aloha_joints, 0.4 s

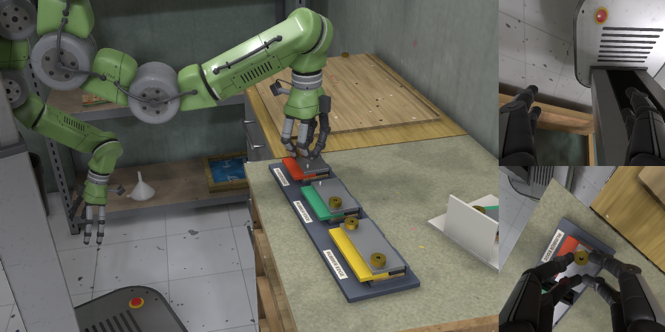R joints 26 -16 64 66 117 151 74, 436 -372 923, 0 0 -100, 96 29 0, 18, tips 19 -17 146, 18 17 146, -18 6 143, -18 -7 143. L joints -6 -21 -11 79 157 86 -111, 59 189 552, -42 0 -91, 0 -100 0, 126, tips 18 74 147, 18 -74 147, -18 -74 147, -18 74 147. Torso joints 745. Base. Camera -165 -1153 1465, 44 74 -50, 85 -53 -5
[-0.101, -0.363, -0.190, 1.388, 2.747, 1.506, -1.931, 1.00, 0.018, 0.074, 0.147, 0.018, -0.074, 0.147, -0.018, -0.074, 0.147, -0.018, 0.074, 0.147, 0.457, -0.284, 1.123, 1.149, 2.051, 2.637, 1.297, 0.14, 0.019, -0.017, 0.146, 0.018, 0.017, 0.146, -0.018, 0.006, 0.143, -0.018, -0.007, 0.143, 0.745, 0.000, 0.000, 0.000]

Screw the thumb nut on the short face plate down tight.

[-0.101, -0.363, -0.190, 1.388, 2.747, 1.506, -1.930, 1.00, 0.018, 0.074, 0.147, 0.018, -0.074, 0.147, -0.018, -0.074, 0.147, -0.018, 0.074, 0.147, 0.449, -0.291, 1.154, 1.118, 2.064, 2.616, 1.162, 0.19, 0.019, -0.020, 0.147, 0.018, 0.020, 0.146, -0.018, 0.010, 0.143, -0.018, -0.011, 0.143, 0.745, 0.000, 0.000, 0.000]
